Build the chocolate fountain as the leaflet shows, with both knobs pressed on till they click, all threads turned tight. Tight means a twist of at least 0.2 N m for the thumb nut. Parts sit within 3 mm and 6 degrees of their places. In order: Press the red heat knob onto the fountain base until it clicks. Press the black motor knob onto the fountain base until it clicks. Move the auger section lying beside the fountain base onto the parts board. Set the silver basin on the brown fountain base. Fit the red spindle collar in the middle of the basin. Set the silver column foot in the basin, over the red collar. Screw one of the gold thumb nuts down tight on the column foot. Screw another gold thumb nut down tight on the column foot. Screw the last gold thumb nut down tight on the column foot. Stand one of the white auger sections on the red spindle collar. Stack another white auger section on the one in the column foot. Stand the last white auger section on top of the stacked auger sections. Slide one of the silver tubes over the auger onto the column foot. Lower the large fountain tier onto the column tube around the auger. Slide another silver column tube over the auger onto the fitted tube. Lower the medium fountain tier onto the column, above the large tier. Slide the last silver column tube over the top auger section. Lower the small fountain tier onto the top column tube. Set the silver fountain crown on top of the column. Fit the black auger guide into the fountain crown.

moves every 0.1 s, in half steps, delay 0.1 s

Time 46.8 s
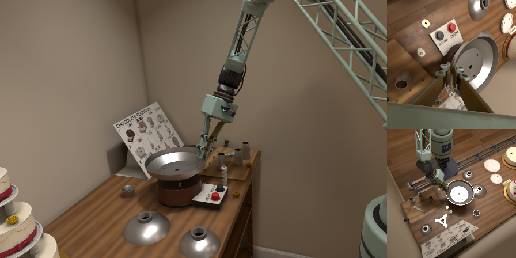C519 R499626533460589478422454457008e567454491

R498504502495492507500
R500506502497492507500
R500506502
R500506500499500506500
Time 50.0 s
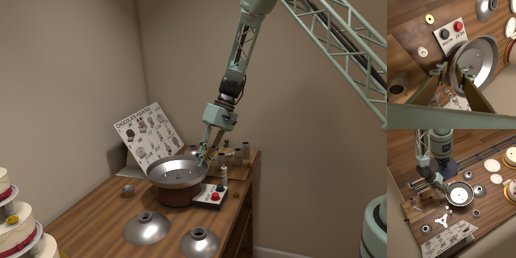C519 R499635533459588475426452453030e564462499

R507468503
R511450506
R514446509
R521448522502500498500
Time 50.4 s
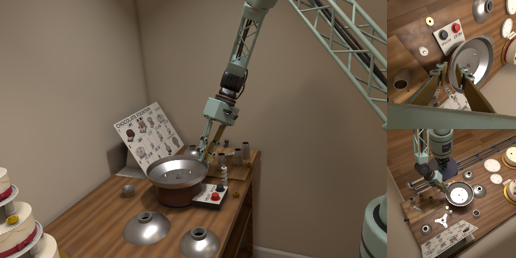C519 R501626535459588475426452453030e568456495

R530458539503502495500
R544474563507506493500
R555486580510508490512
R561496589514508489500
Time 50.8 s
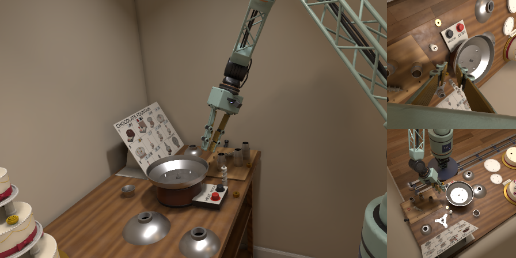C519 R509620546462591481422458453031e574453494

R563504595516510487500
R563512597515510485500
R563516597515510485500
R561520598517510484500
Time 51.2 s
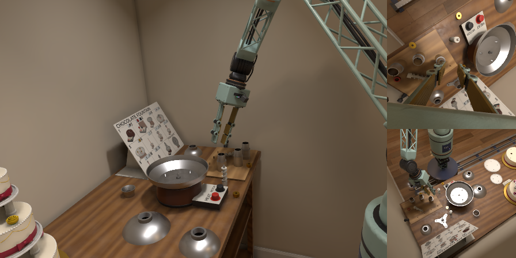C519 R521621564468594490417467455042e578454497

R561524596517512484500
R559528596517512484500
R559532596517512484500
R558534594517512482500
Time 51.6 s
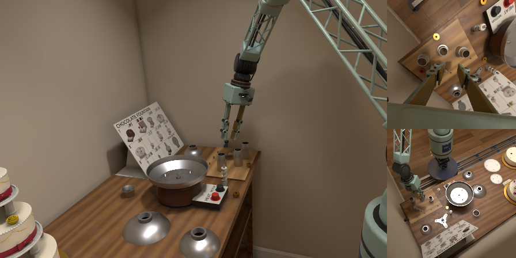C519 R535626587478598502411481459042e582461506

R556540593517512482500
R548542586517512484500
R544542575516510487500
R533542559514508487500
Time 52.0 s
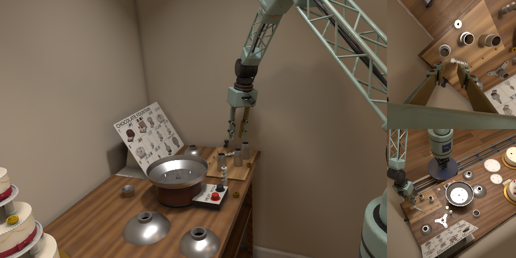C519 R546635604488599512407493465042e582469514

R524542546510506490500
R512538530
R506536519505504497500
R500528508
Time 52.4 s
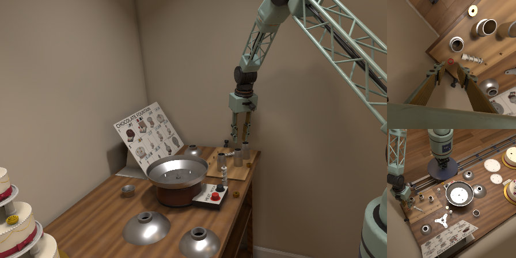C519 R549642612493599515405498468042e581476519

R498522502
R498514500
R498506500
hold
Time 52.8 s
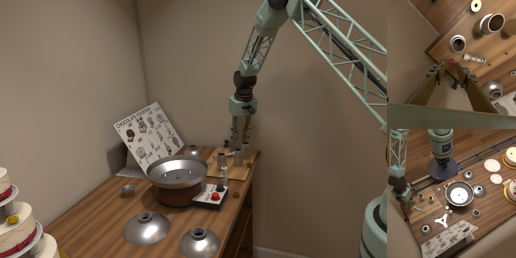C519 R549646612493598517405499469042e580478520

hold
R502500500
hold
hold
hold
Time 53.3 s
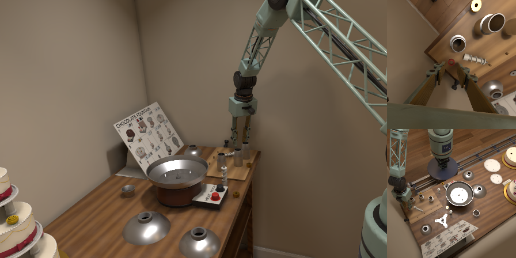C519 R549646612493598517405499469042e580478520

R499514504
R499528506
R497538507
R499536506502498498500
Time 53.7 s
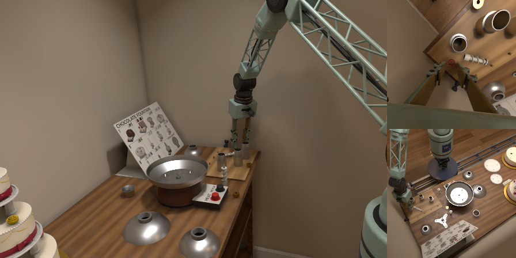C519 R549650613494598517405499469042e580480521

R499530504
R498522502
R500512502
hold
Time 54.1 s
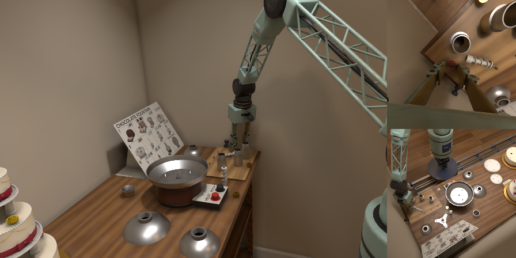C519 R549655614494598517405500468042e578485524

R500500500
R500498500500502500472
hold
R500500500500500500500
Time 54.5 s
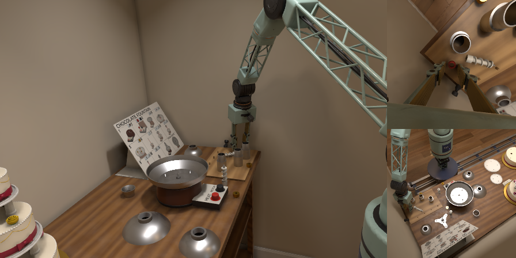C519 R549655614495598517405500469030e578485524

hold
hold
hold
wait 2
R500484500
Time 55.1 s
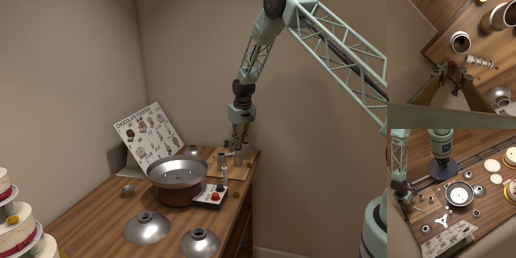C519 R549655614494598517405500468025e578485524

R498464498
R489440486
R478430472
R462426453
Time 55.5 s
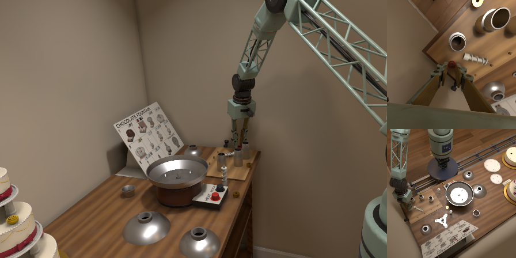C519 R547647612494598518405500468025e579480521

R448434437
R438446425
R434452420
R432460418
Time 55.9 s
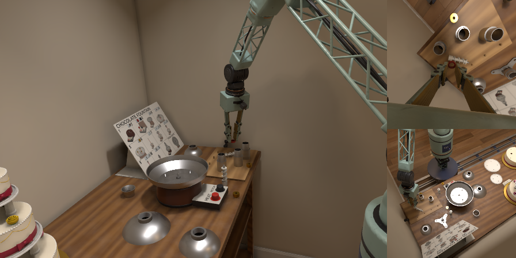C519 R536633599494598519405501468025e574467509

R430466418
R430472416
R429474415
R429478415
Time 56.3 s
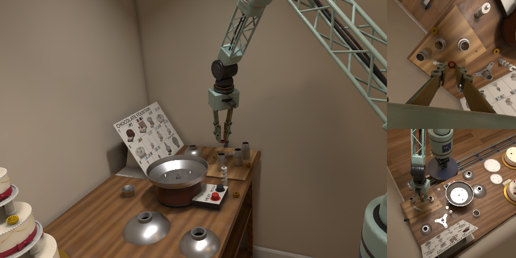C519 R522626581495598519405501468025e567458496

R429480415
R429482415
R429484413
R429488413
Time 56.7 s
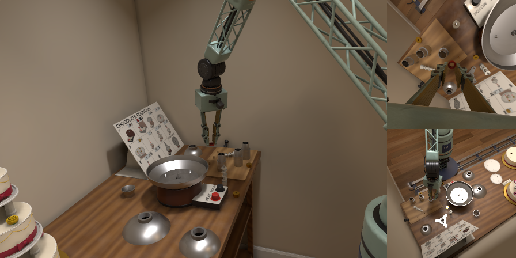C519 R506622561495598519405501468025e557451481

R427492413
R427492413
R429496413
R429500413
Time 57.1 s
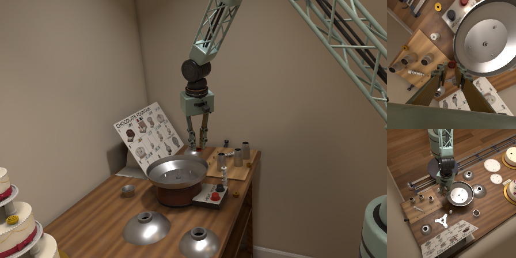C519 R491620542495598518405501468025e549449470

R429504415
R435508424
R444512434
R456518446
